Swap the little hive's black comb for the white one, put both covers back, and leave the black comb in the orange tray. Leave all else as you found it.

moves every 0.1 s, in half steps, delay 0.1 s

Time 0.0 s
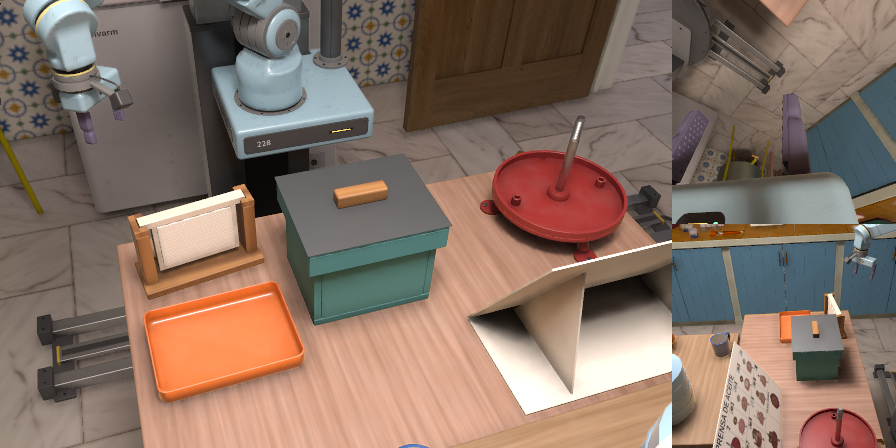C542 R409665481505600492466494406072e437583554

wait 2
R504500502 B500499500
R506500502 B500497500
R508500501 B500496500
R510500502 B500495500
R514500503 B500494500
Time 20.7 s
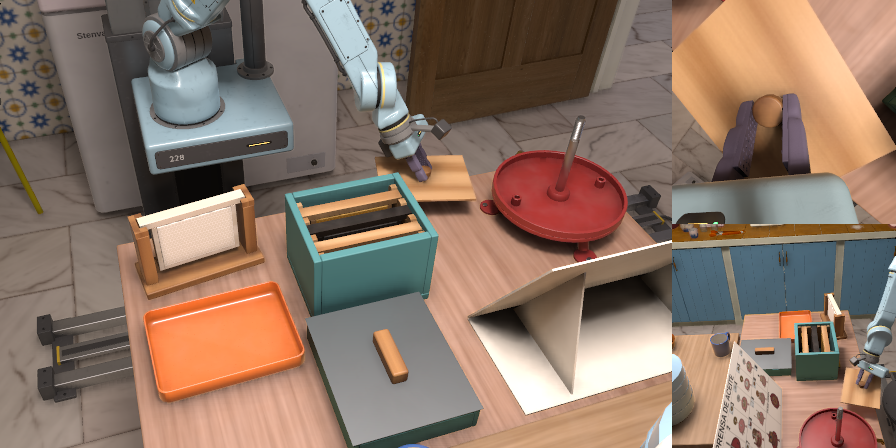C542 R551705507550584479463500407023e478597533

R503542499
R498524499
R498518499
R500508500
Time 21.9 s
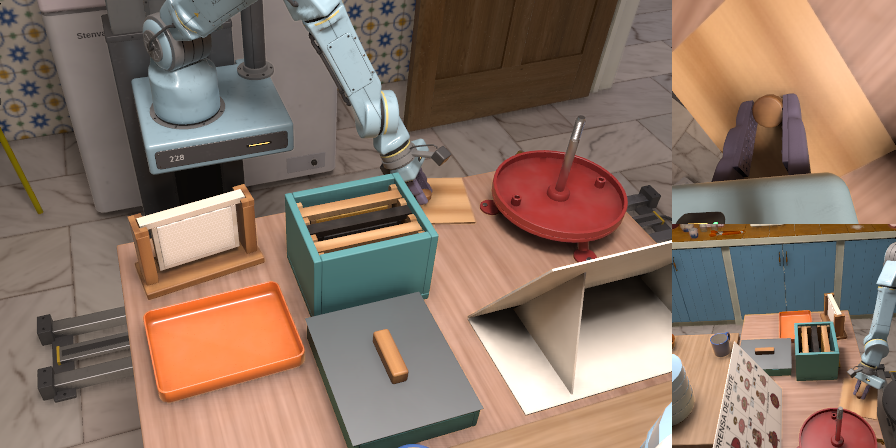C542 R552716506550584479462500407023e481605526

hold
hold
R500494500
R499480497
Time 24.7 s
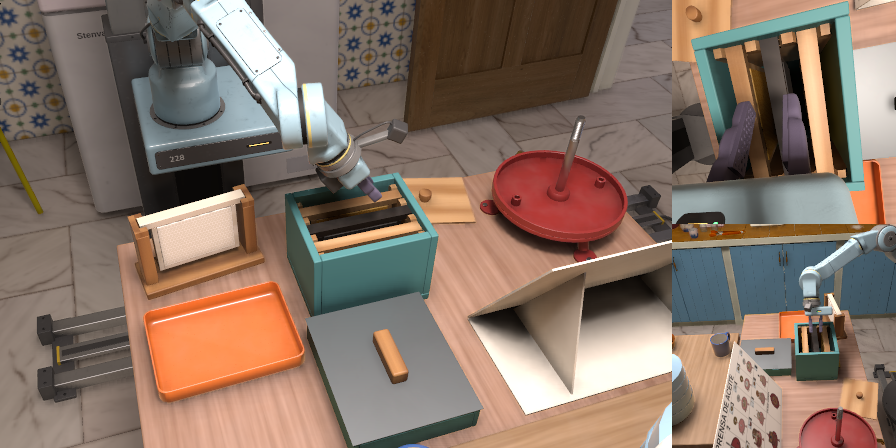C542 R523671456555582518531500405026e446603507

R483542495
R486544497
R492540499
R496536498
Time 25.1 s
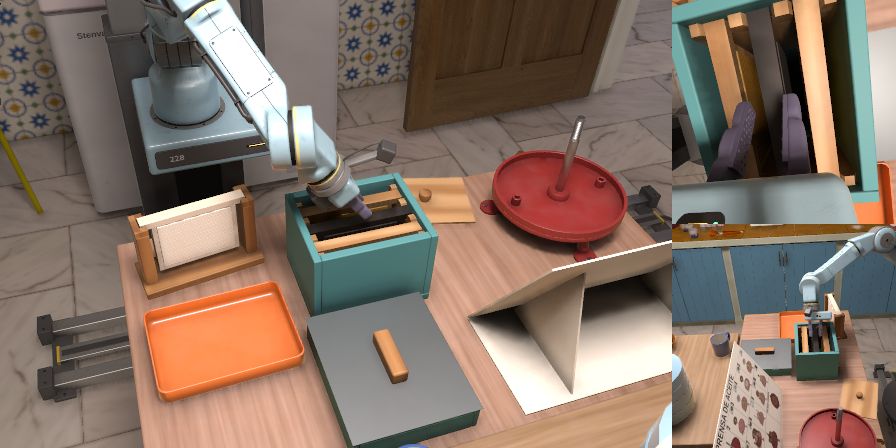C542 R519680455555582518531500405026e444605505

R500530500
R500520500
R499510502
R498504504500500500491
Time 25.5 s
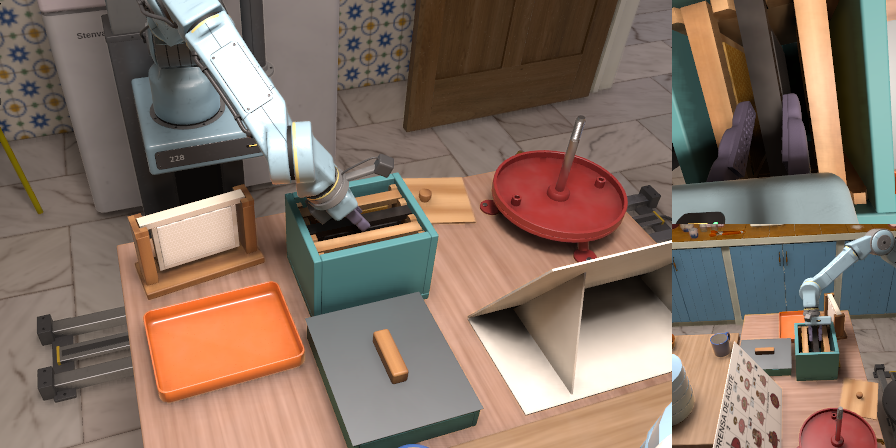C542 R519686455555582518531500405026e444608503

hold
hold
R500500500500500500493
hold
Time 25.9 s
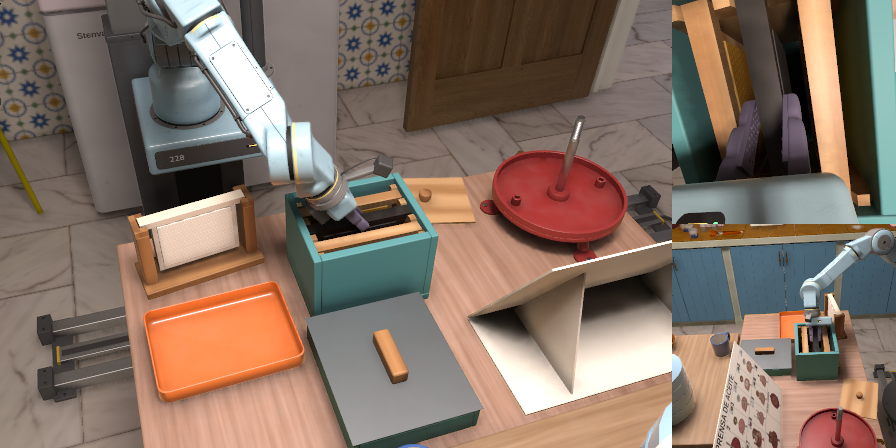C542 R519686455555582518531500405020e444608503

hold
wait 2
R500480500
R500460500e494484510
R501442503e494478515
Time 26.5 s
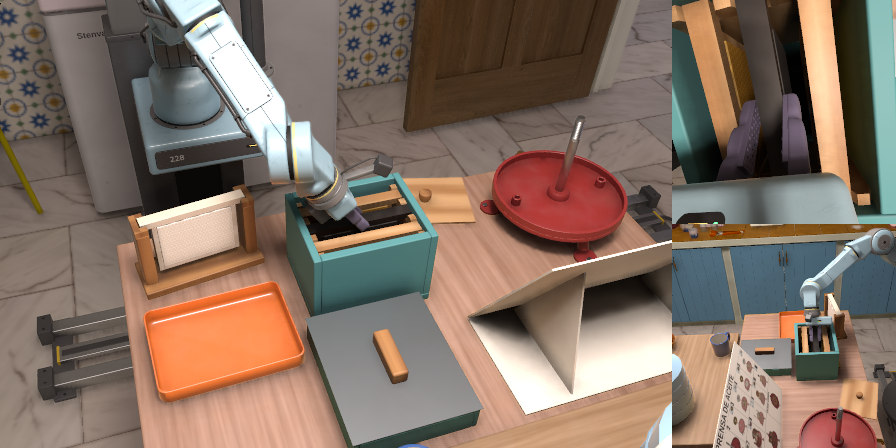C542 R519683455555582518531500405020e443606504

R500436500
R500430500
R500430500
R500432500
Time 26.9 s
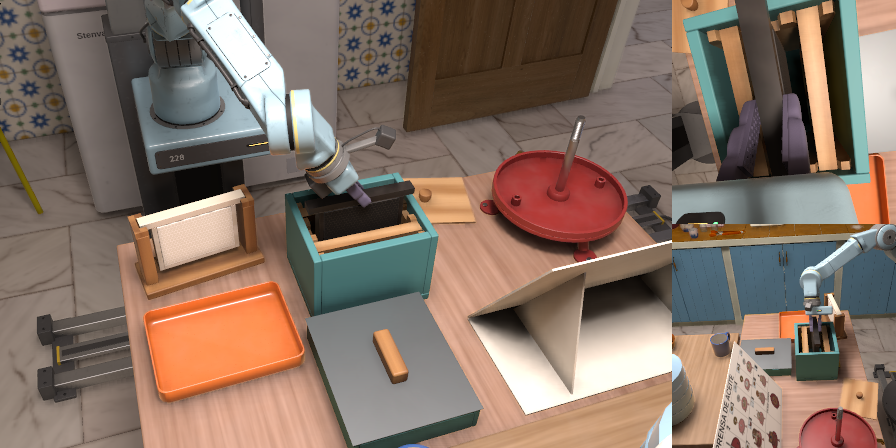C542 R519671455555582517530500405020e443602507

R500430500
R498434499498500499500
R493442495496498498500
R474454485491498496500
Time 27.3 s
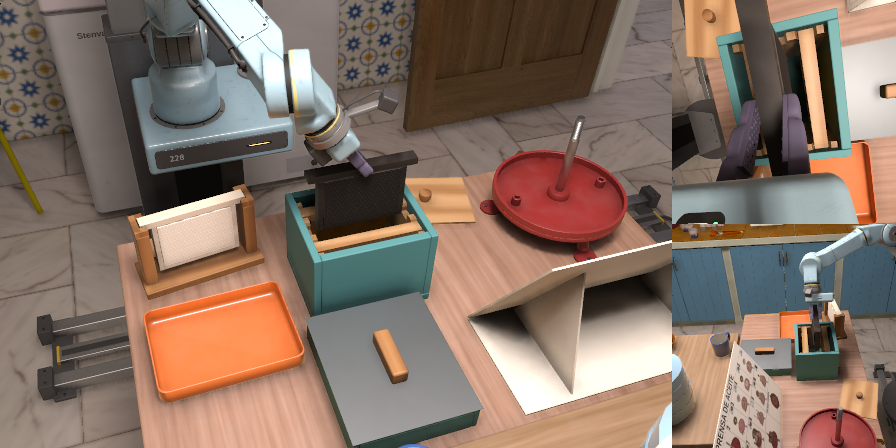C542 R519657455555582517531499405020e443598511

R449468471483500495500
R427476457481500494500
R415478450481498494500
R406482444481498494500e439498495
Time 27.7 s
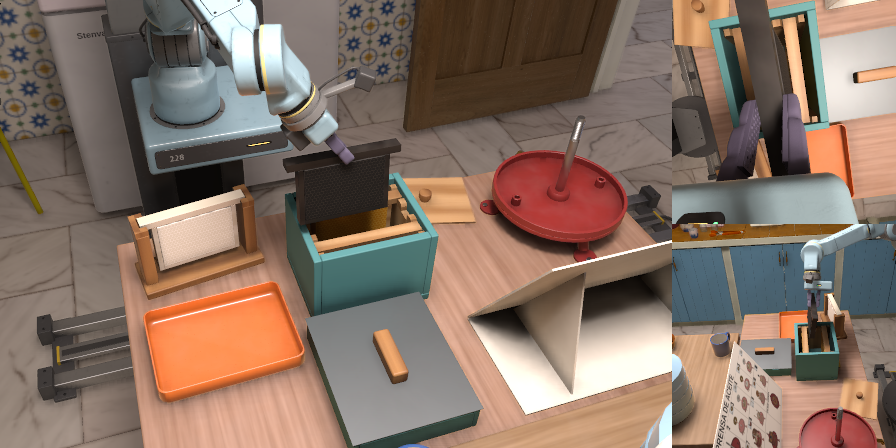C542 R507648448558581508531487406020e434594514

R404486448483498493500
R403496446485500494500
R405508446486500497500
R413530447488500497500
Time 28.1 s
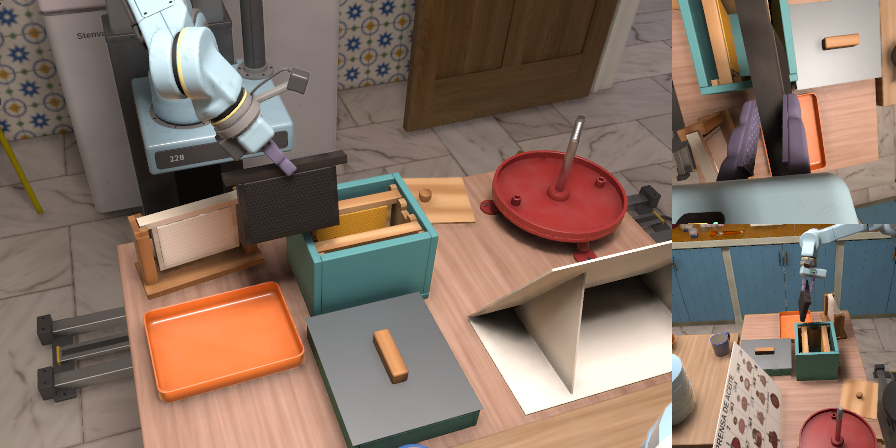C542 R486646436561579498531474409020e422595512

R422550449491500496500
R435572452493500497500
R448582459494500498500
R462586465
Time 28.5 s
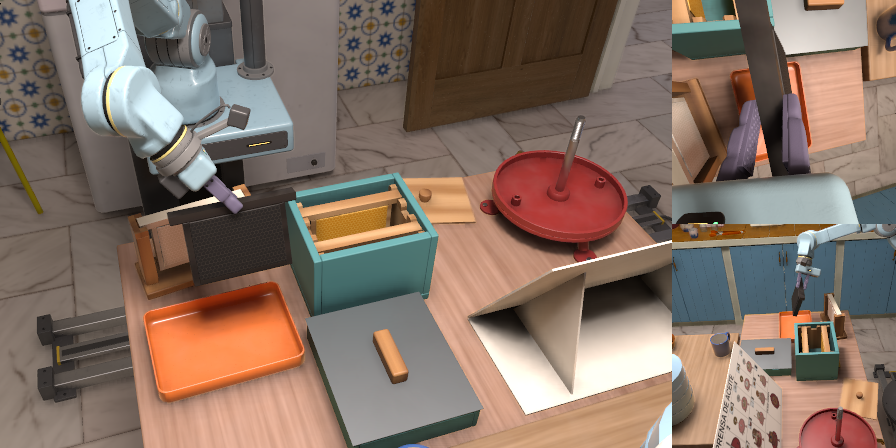C542 R472656427563577494531467411020e416601507

R471580471498500499500
R480560481
R487538488
R495518496
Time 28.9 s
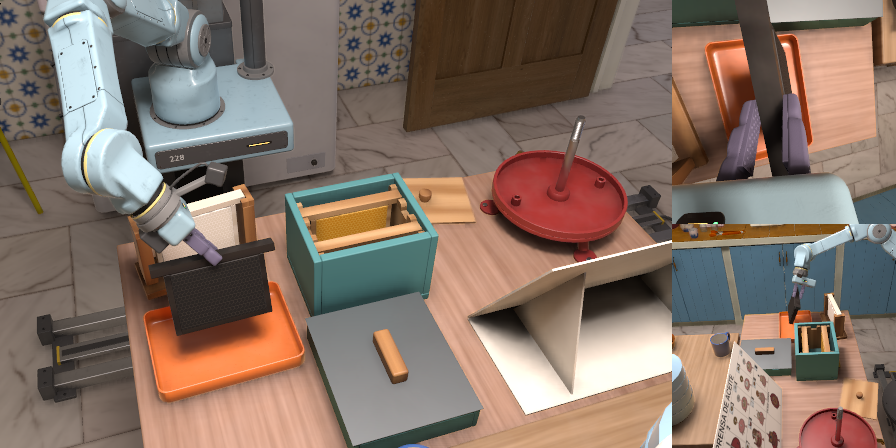C542 R465674420564577493531466411020e411611499

R499506497
hold
hold
R501506503494500500500
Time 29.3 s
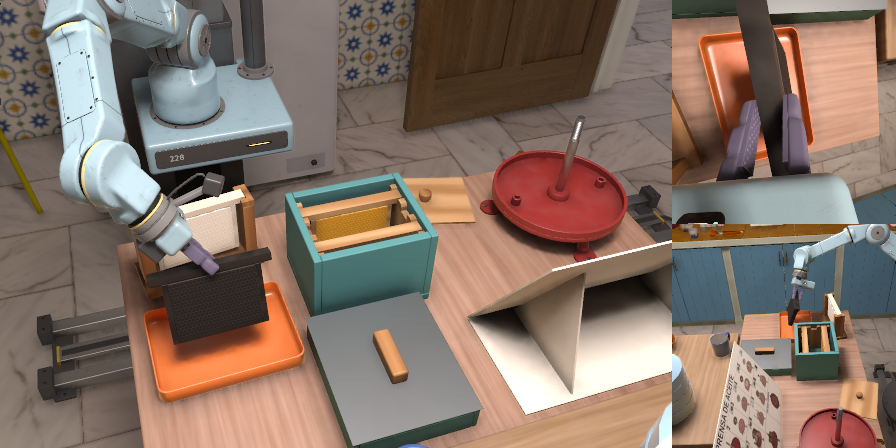C542 R465675419564577492531466411020e411612499

R500514504488500497500
R500522506481500492500e464498509
R500530506474500489500e451502510
R497536507470500490500e442510509
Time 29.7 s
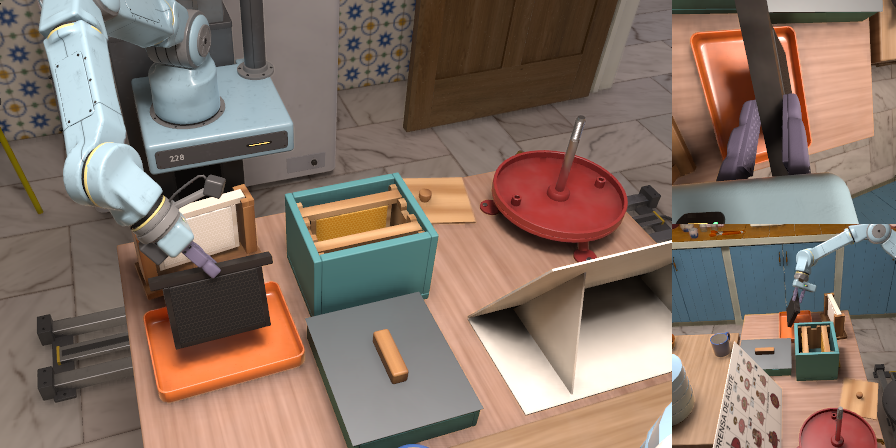C542 R465678420566574486530458414020e407611500

R498538510470500490500
R498538510470500490500
R499534508471502491500
R499534502479502494500
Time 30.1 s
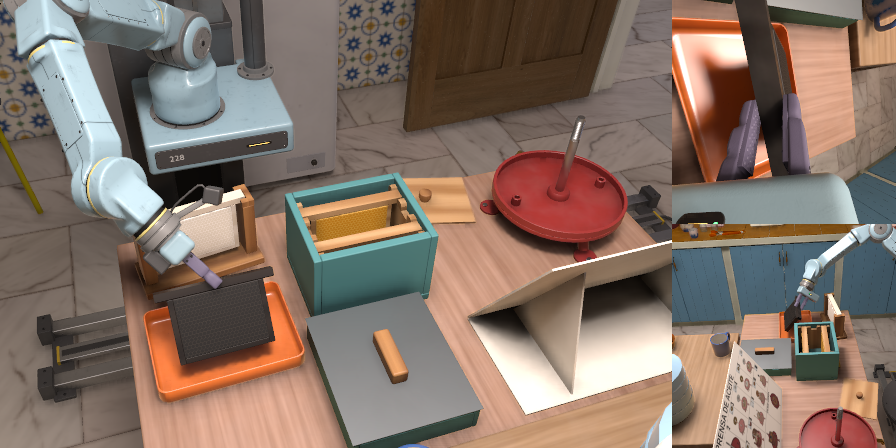C542 R465688422572562469525435428020e390618501

R502534496484500496500
R503530493
R502524494498500499510
R502512496500500500503
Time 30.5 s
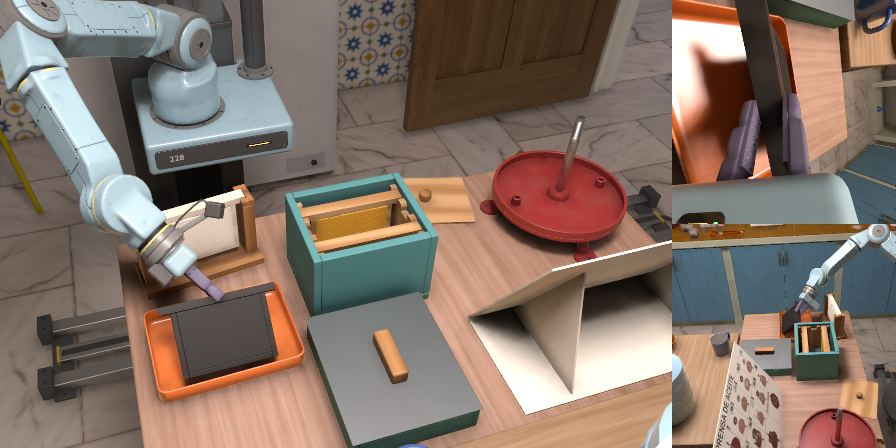C542 R465694421573557463523428434020e386624499

R501504498500500500509
R501500498
R502502496500500500517
R500502494
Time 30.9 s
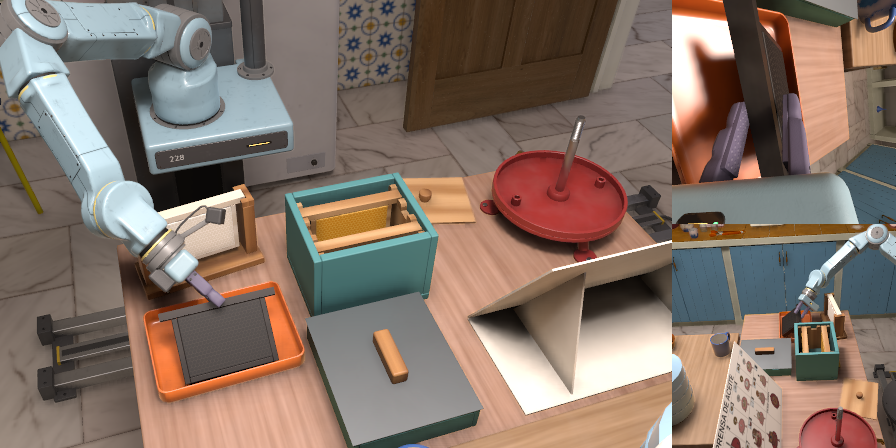C542 R465695421573557463523428435030e386626498

R502504490500500500532
R505506487
R505510487502502501522
R503520486506510511500
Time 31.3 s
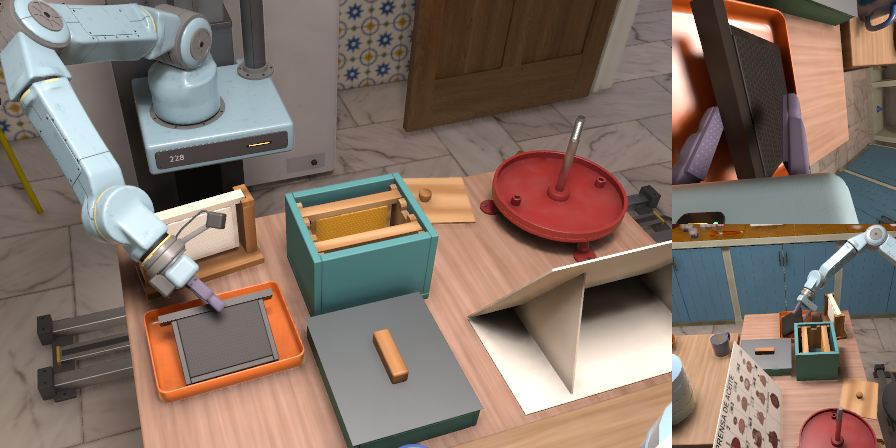C542 R466697418573557463523428435067e388628497

R499532487511516522500
R501534498520512521500
R497530507526504515500
R495516507519502508500
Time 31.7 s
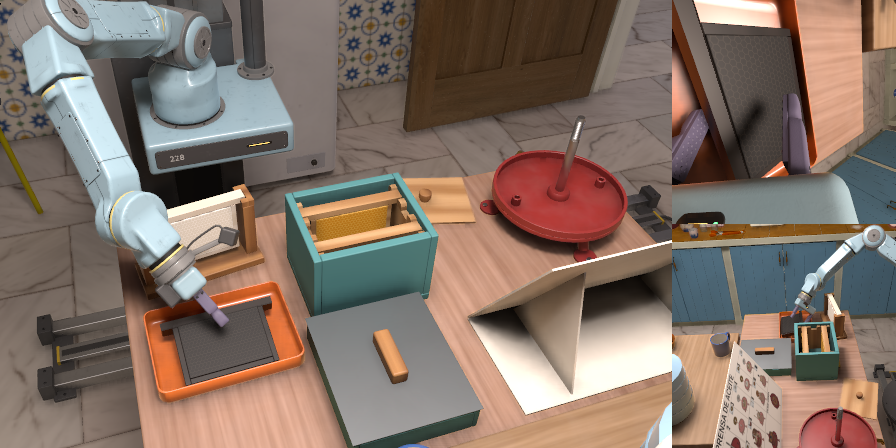C542 R466703417562570464526439425069e402621495

R498506504507500503500
hold
hold
R500500500
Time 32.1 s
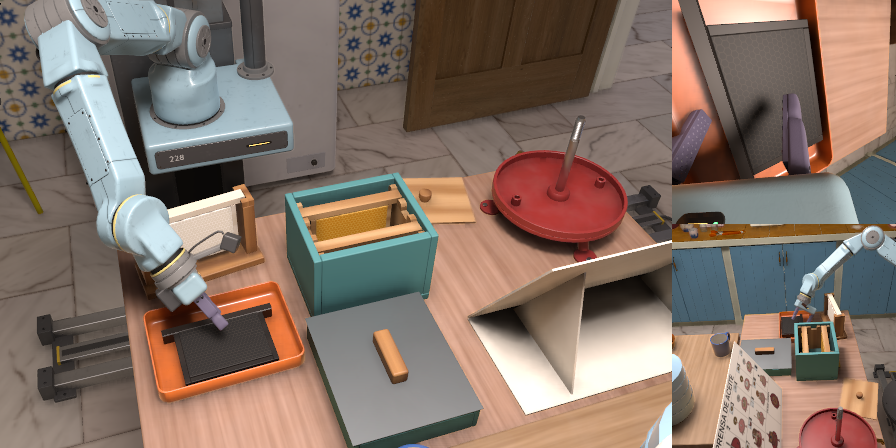C542 R466705418561573469527444422069e404621495

hold
R500490500
R499476502
R498456506
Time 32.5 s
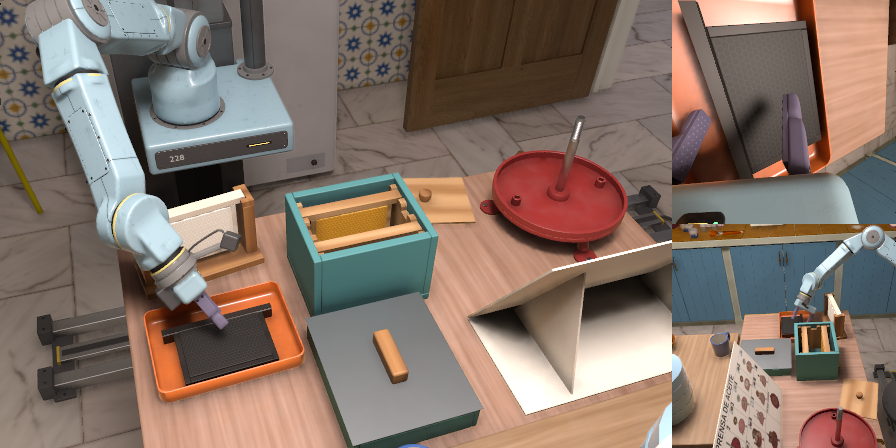C542 R466703418561573469527444422069e404620495

R497438507502500501500
R498428516510498502500
R497430529522494505500
R495430545530492506465
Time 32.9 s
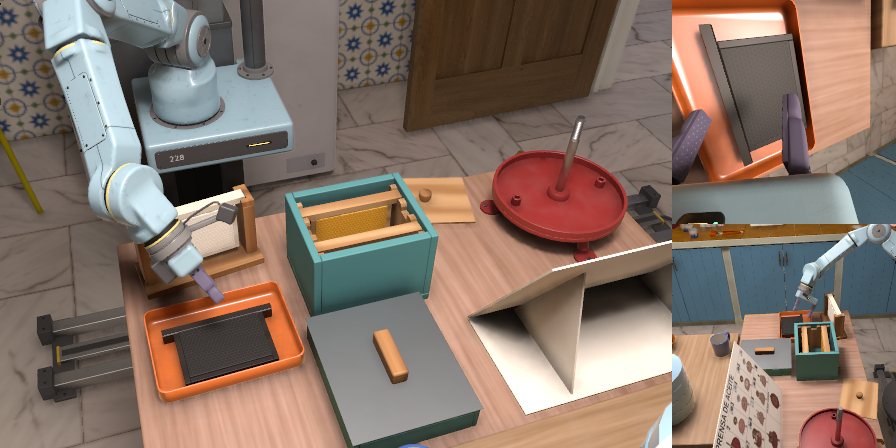C542 R465688422560576475530451418069e409609501

R491434559533492505500
R488442573533492505500
R485452585532490507500e501458539
R484464593532490507500e497460540
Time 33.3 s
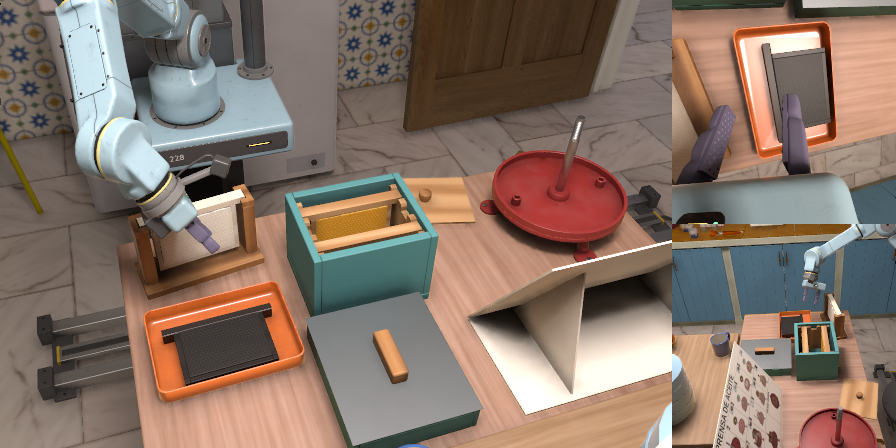C542 R463676434558582495535470412038e412601507

R481474600532492507500e496460542
R480486598528492505500
R481492589524492503500
R486498572520494504500
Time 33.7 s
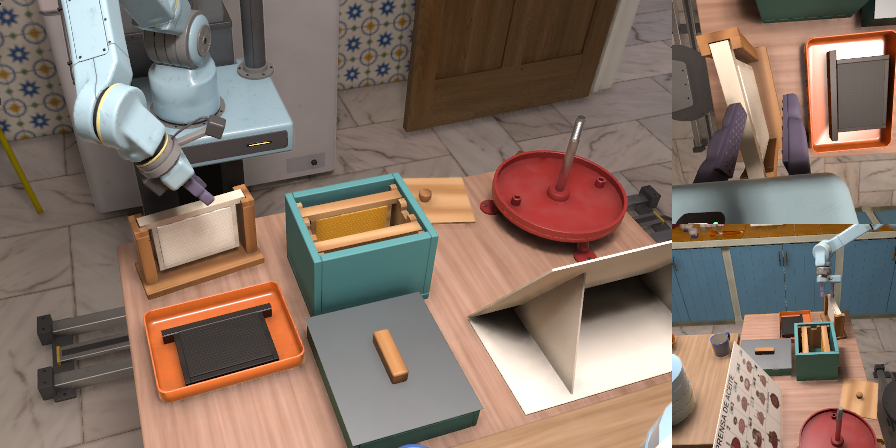C542 R458671455554583516541490409034e412592516

R490500550516496502500
R494500530
R497500512504498502500
hold
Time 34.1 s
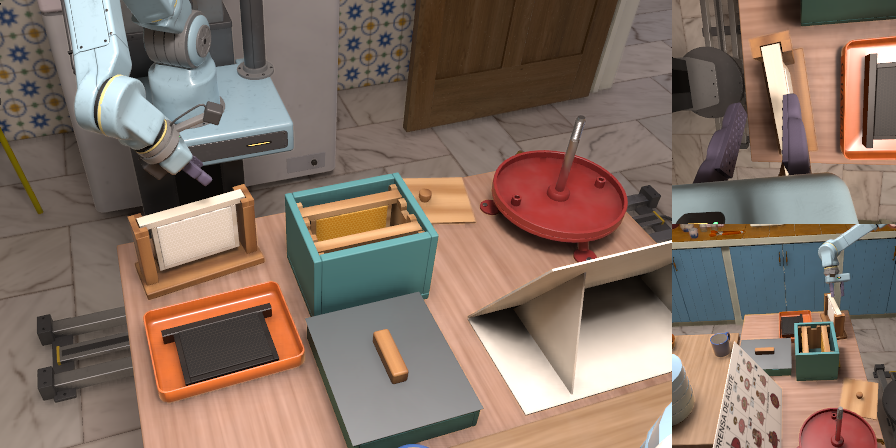C542 R456670464552582525544499410034e411588521

R500502500
hold
R495508496
R490520492
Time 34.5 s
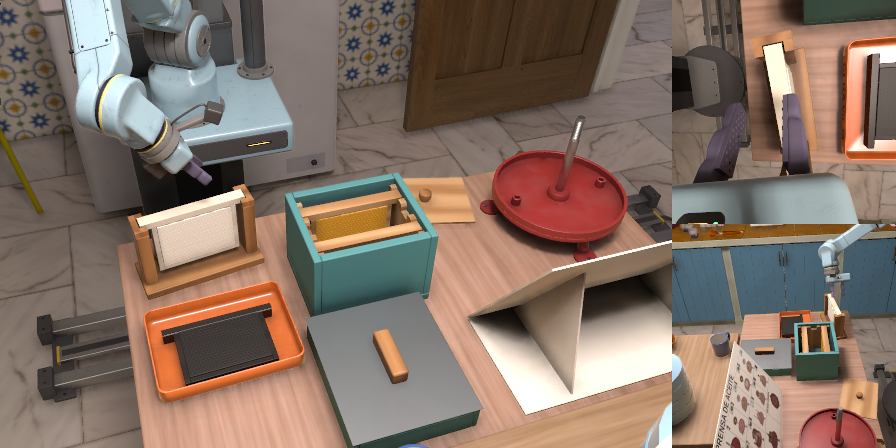C542 R456671464551582525544500410034e411589521

R483536489
R477546486
R481548488
R488544493
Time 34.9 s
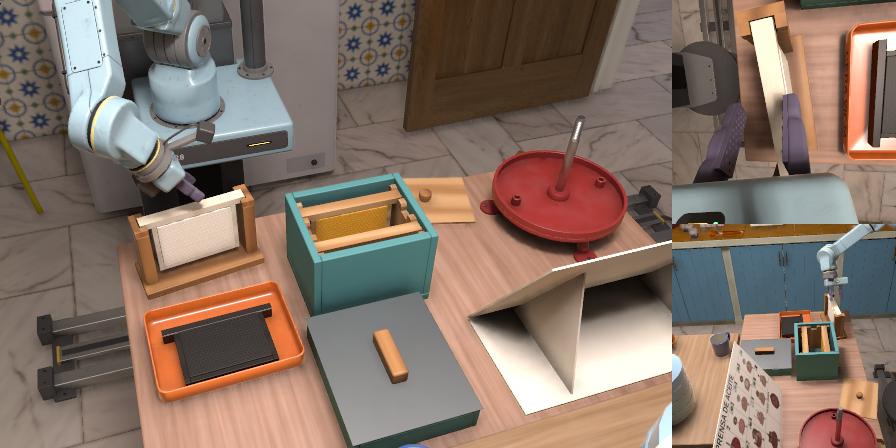C542 R452680461551582525544500410034e409593516

R494536500500502500500
R496524505
R498514506500500500500
hold
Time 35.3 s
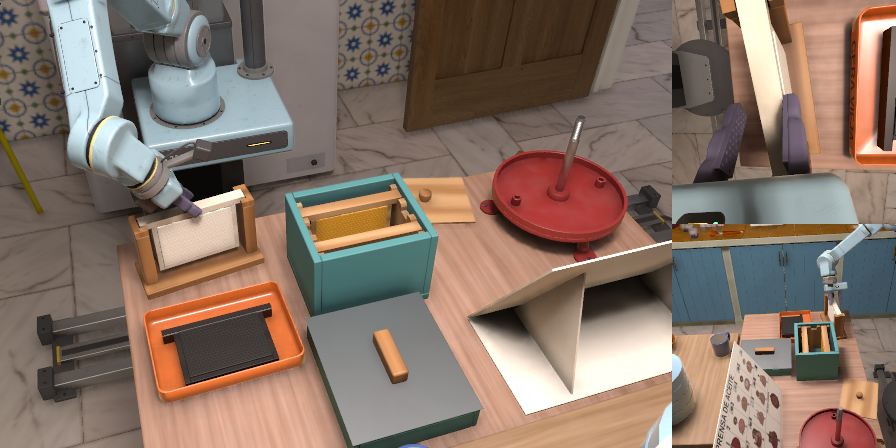C542 R451685462552582525543500410034e408595514

hold
R500500500500500500484
hold
hold
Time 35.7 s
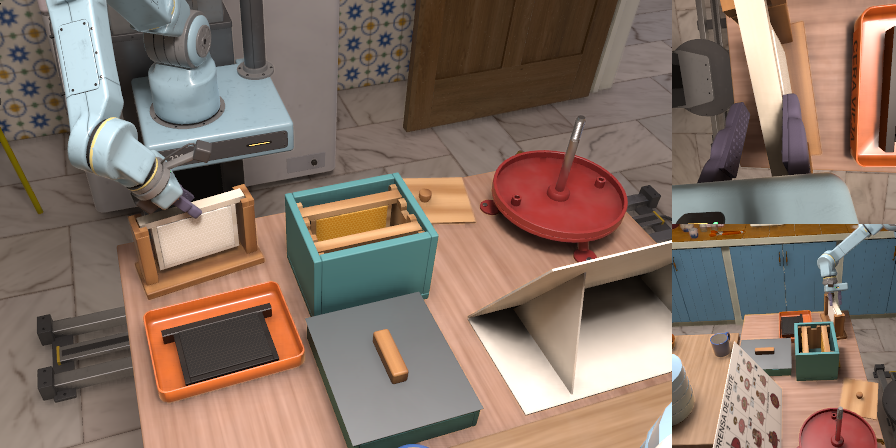C542 R451686462552582525544500410021e408596513

hold
R500500500500500500495
hold
hold
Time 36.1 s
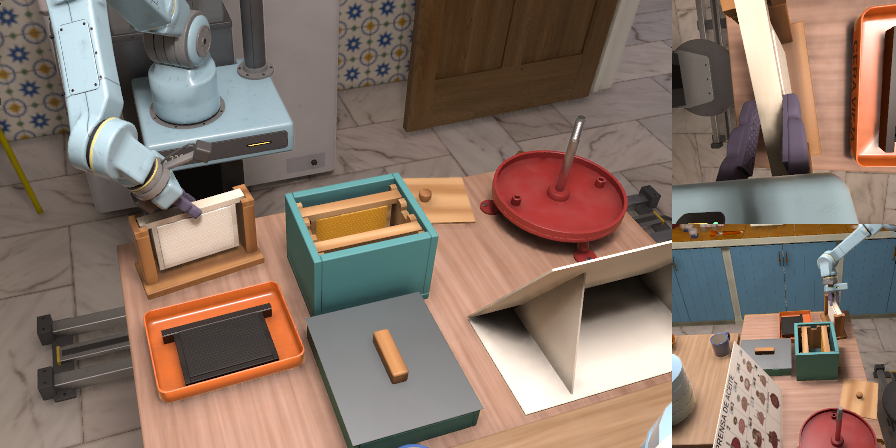C542 R451686462552582525544500410020e408596513

hold
R500482500
R500462500
R500444500
R500432500
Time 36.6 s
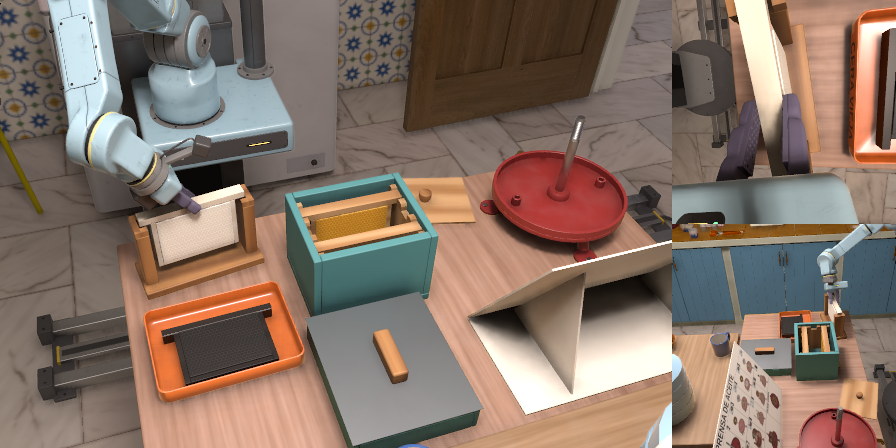C542 R451682462552582525544500410020e408594515

R500428500e499478528
R500424500
R498430499
R504434500
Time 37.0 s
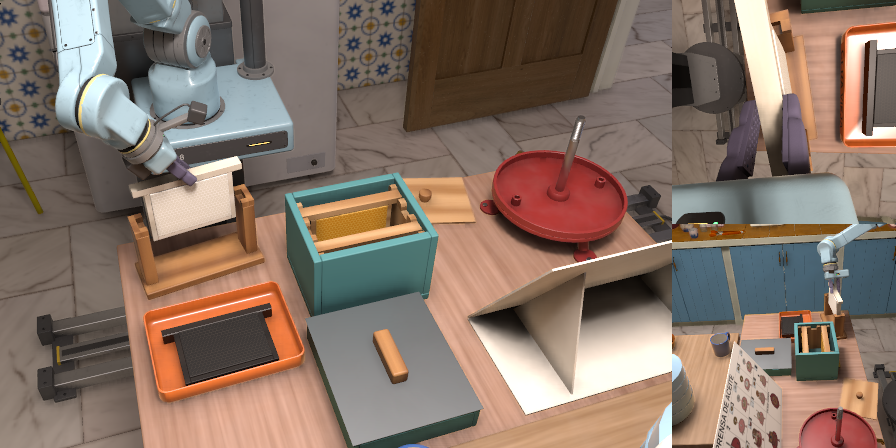C542 R451667462552582525543500410020e409589521

R520444499
R540458497
R566466492
R584468491500502500500
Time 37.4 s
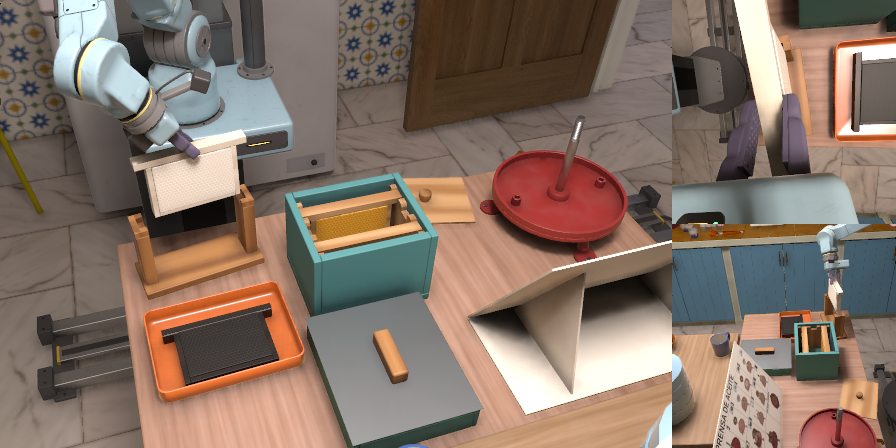C542 R455655462552582525544500410020e412586525

R594472491
R599474491
R600474489
R601474489501502498500
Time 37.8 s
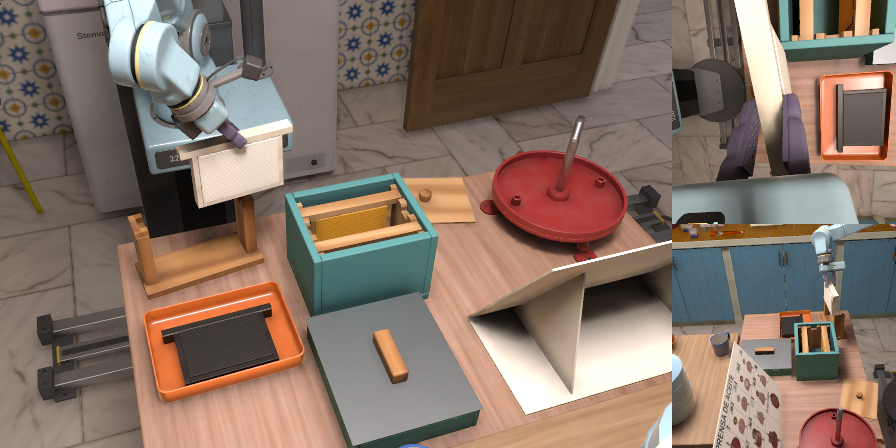C542 R475649460551582525543500410020e421587522

R599478491
R601482489500504500500
R600494489498506499500e547524476
R597508490498508499500
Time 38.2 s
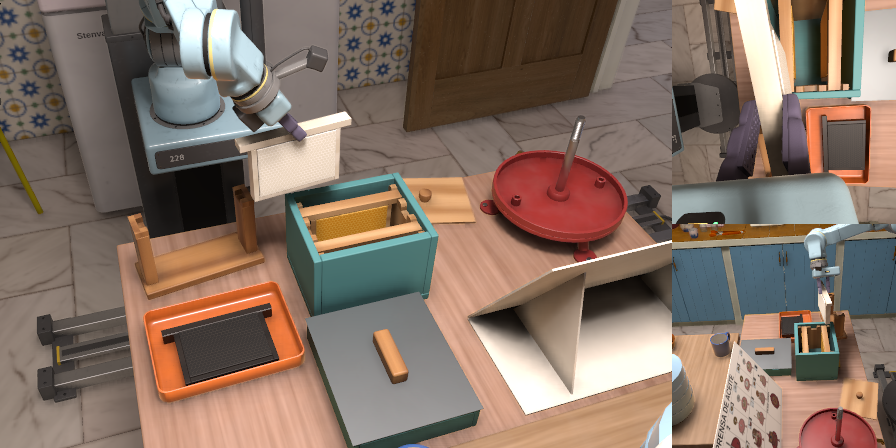C542 R497644458552582524541501409020e432591517

R587524488500512500500
R573532491500512500500
R548534494501512498500
R523528496501508498500
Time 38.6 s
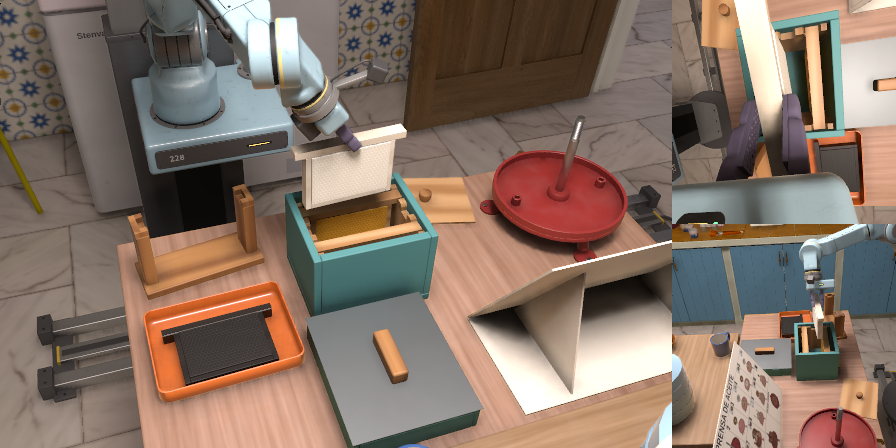C542 R516648456553582520535500406020e443596513

R505514498498504499500
hold
hold
hold
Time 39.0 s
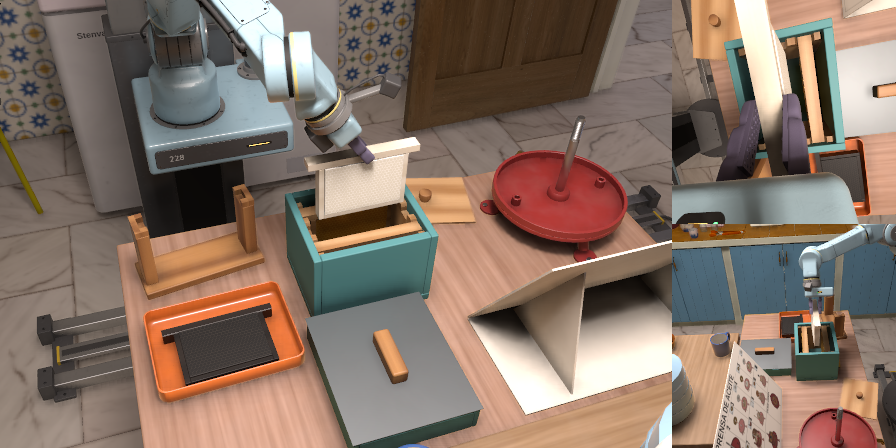C542 R519652455555582517531499405020e444597512

hold
hold
R500526500
R500554500
R500562500501500503500
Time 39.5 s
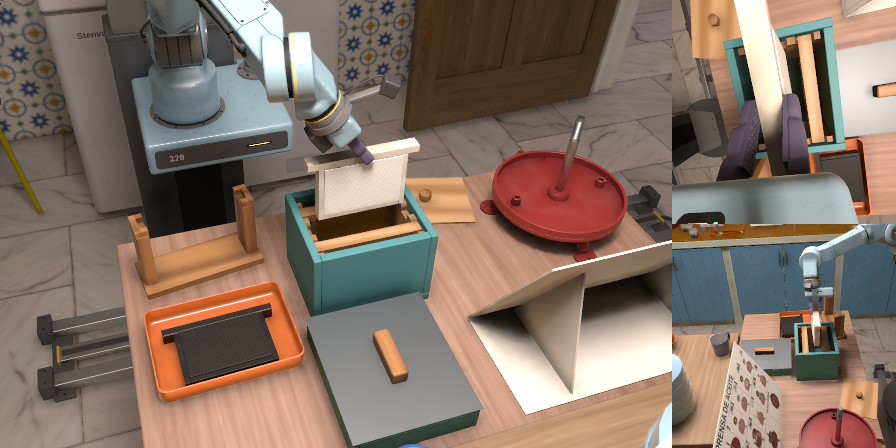C542 R519654455555582517531499405020e444597512

R497558501
R499556502498500504500
R498556499
R500552500498500504500
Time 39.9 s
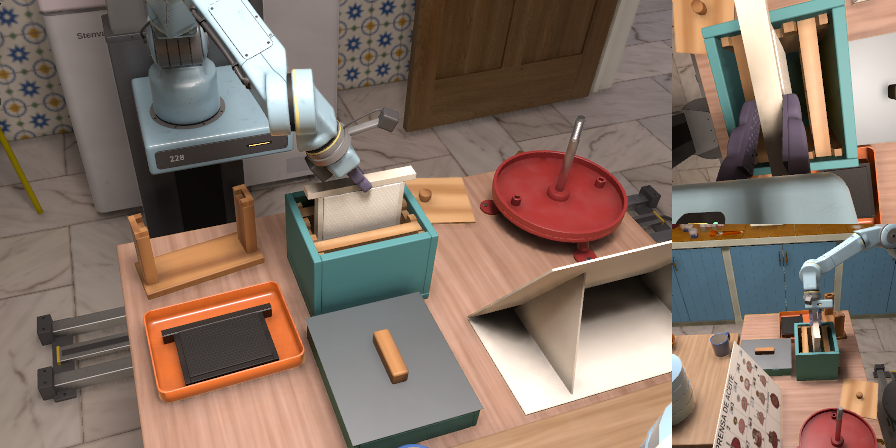C542 R519667455553583517531500405020e445600509

R498548499
R500534500
R497528501501500503500
R500524500
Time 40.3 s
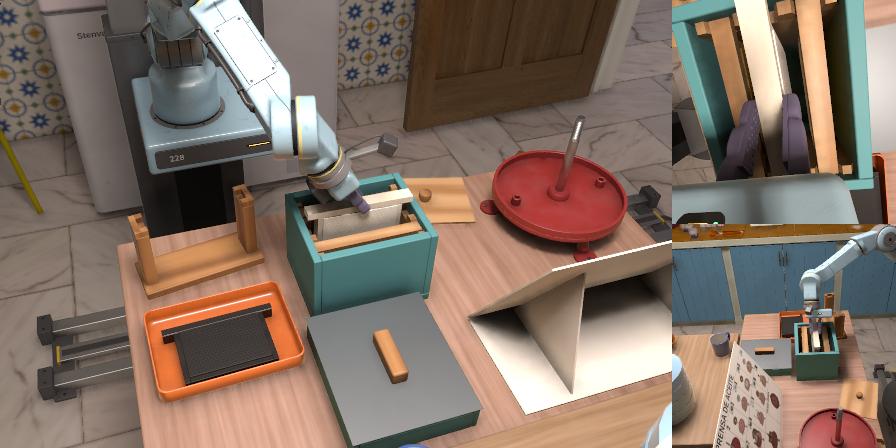C542 R519678455552584516531500405020e446604506

R502520501500500500500
R502518501501500498500
R500516500502500496500e487510488
R500518500502500494500
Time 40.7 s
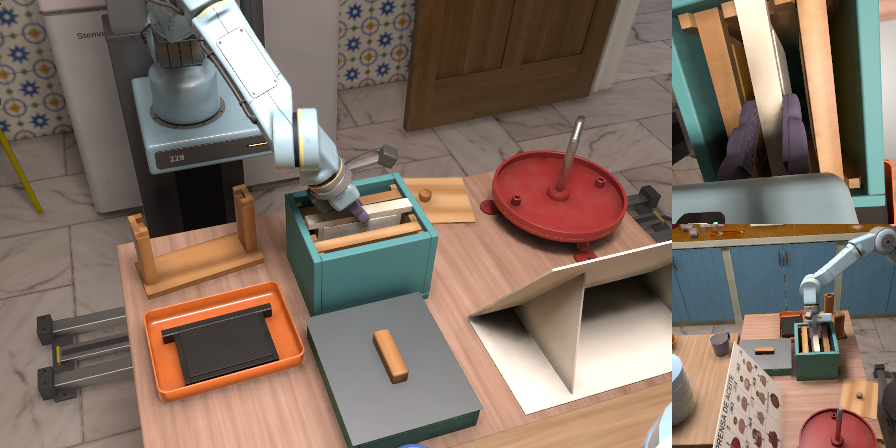C542 R519683455552584517531500405020e446606504

R498516499
R500512500502500496500
R500506500
R498504499
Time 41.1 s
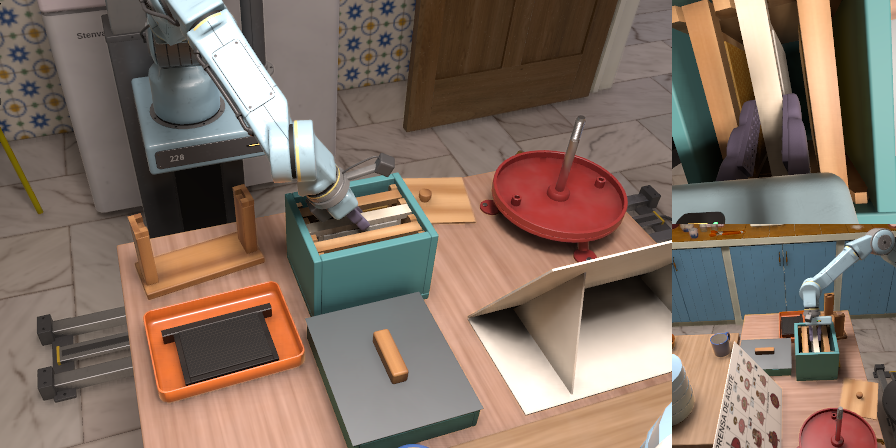C542 R519686455554582518531500405020e444607503

hold
hold
R502502501500500500510
R502502501500500500506
hold
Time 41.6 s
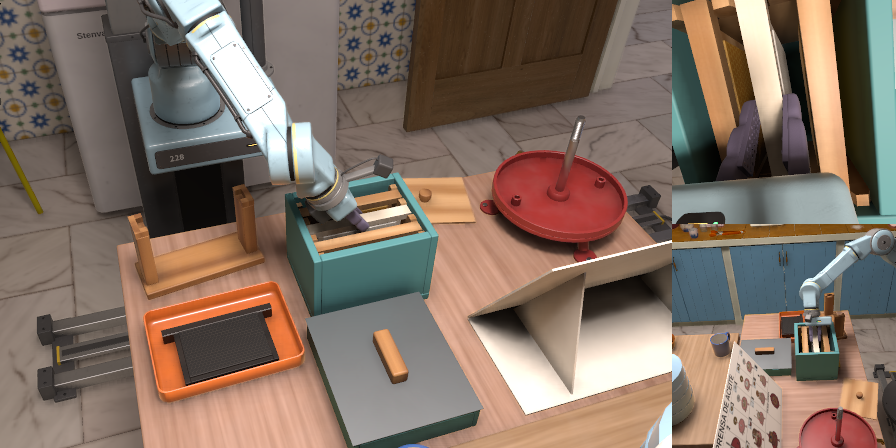C542 R519686455554582518531500405024e444608503

hold
hold
R500498496
R500488496
R501474498
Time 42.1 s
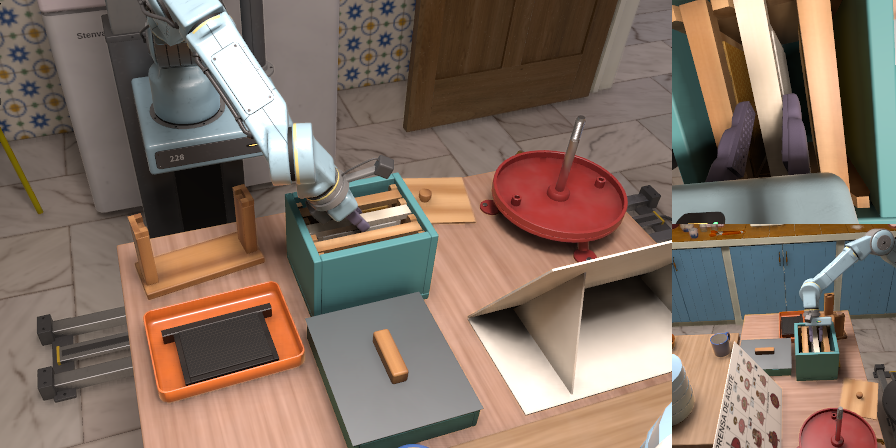C542 R519686455554582518531500405026e444608503

R501460503500502500500
R503456503500506500500
R513458516500512500514
R529470535500520500500
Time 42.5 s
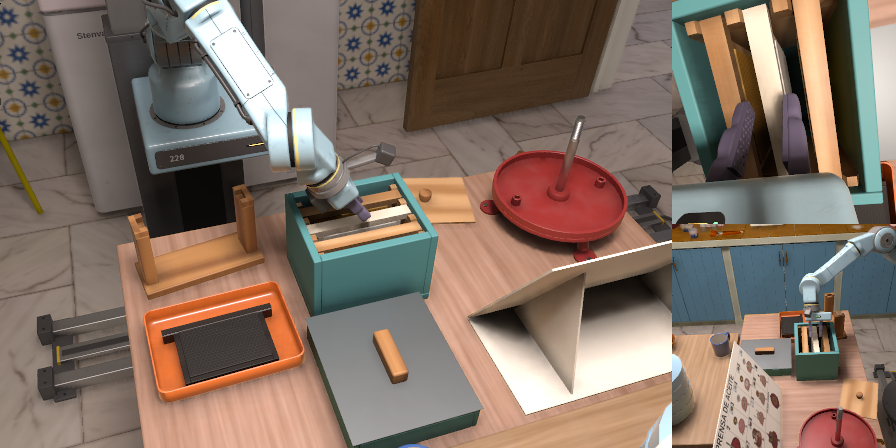C542 R519679455555582517529500404026e444604505

R544478557499526502500
R553484571499528502500
R557490577499528502500
R556500579499528502500
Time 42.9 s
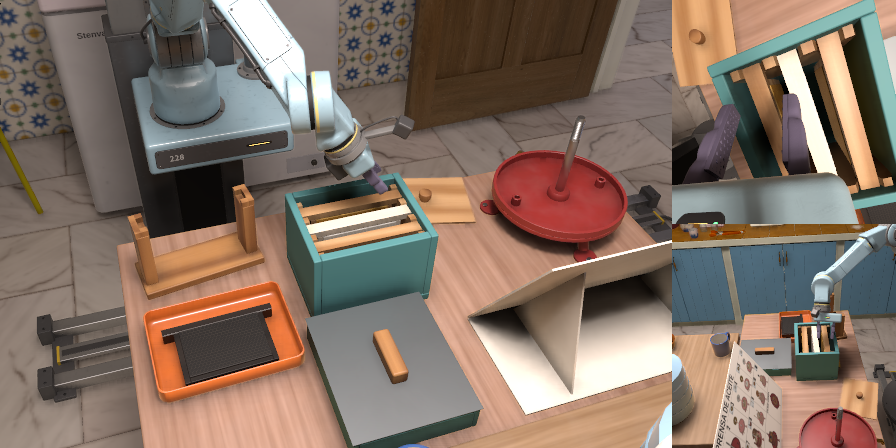C542 R528673466556583507512500401040e449595516

R555512576500526500500
R550526574502524501500
R544542572501524503500
R537554569499524502500
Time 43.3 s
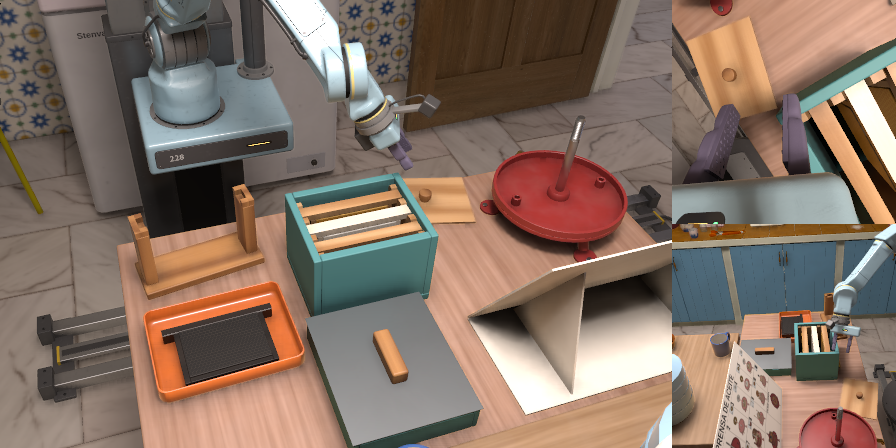C542 R541677485555583495489501401040e460588530

R530566564500524500500
R526576558500522500500
R521576550499520502500
R514570545499518502500
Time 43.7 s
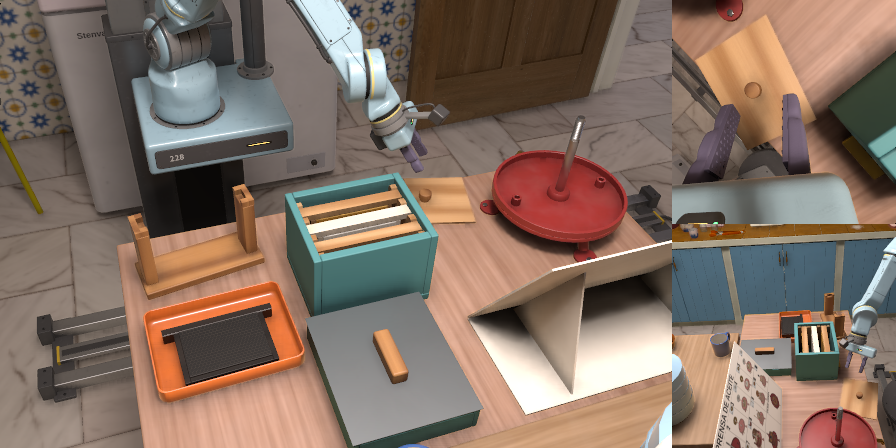C542 R547692498553584485472500404040e471592533

R510556534500516500500
R508540523500510500500
R505524515500506500500
hold
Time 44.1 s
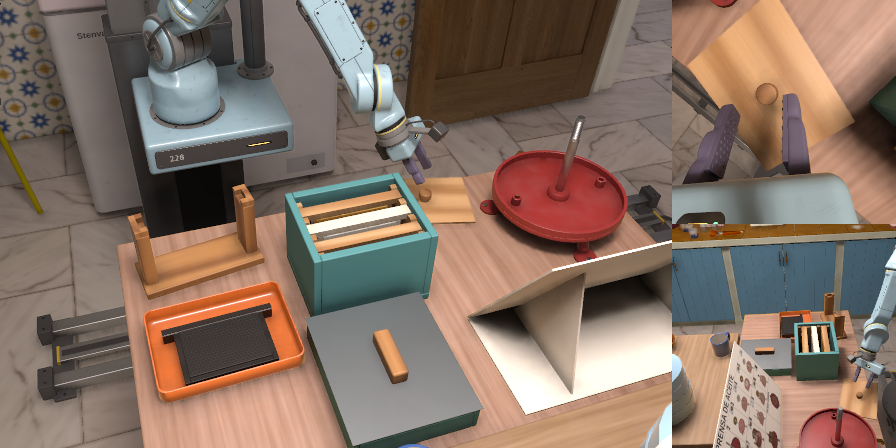C542 R549702505551584480463500407040e476595533

hold
hold
hold
R504512500
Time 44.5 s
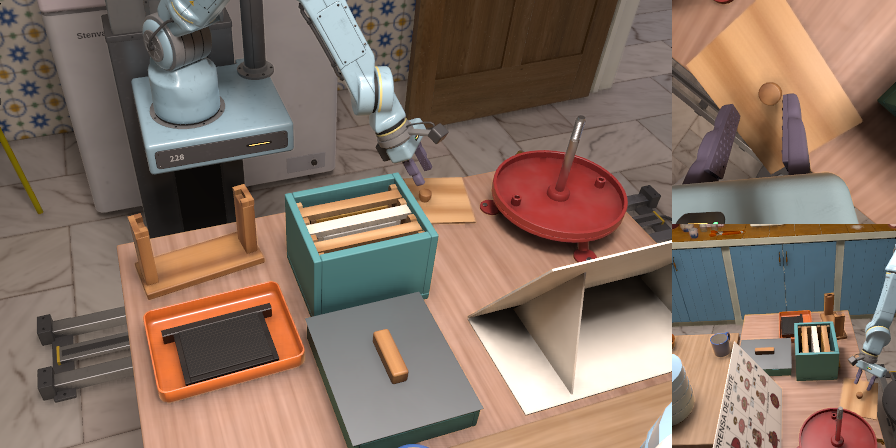C542 R549703505551584479462500408040e476596533

R509524499
R511536500
R511538500
R508536501
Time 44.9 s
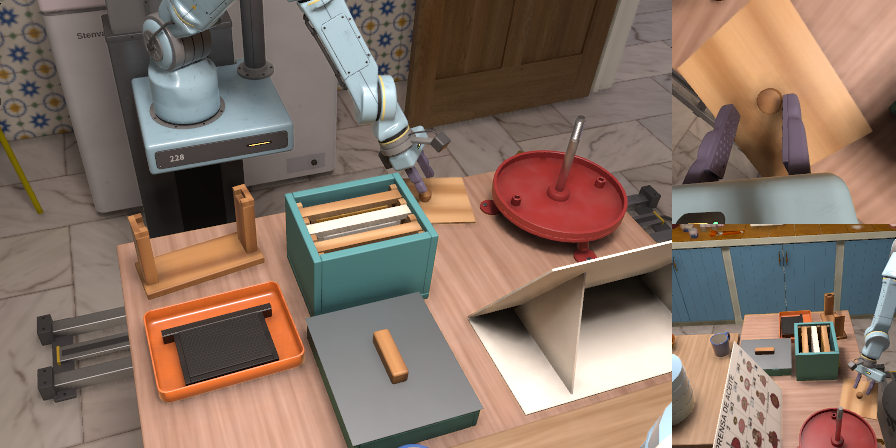C542 R551709506550584479462500407040e478599530

R504532502
R502522505e509516493
R502516505e509510499
R502506505
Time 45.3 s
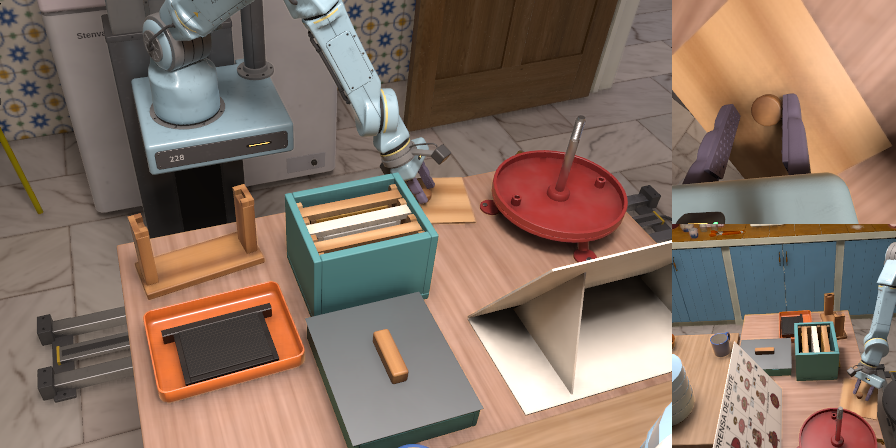C542 R552715506550584479462500408040e481604526

hold
hold
R500500500500500500477
hold
hold
